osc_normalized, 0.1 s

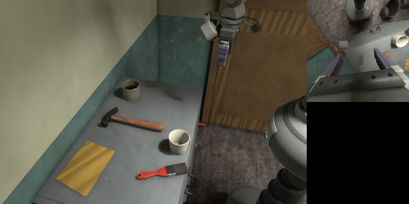R 386 -96 1173, 0 0 -100, 0 100 0, 94. Camera 267 721 1605, 36 -68 -64, -89 -45 -3

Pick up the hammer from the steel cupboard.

[0.050, 0.054, -0.038, 0.001, -0.020, 0.014, -0.40]
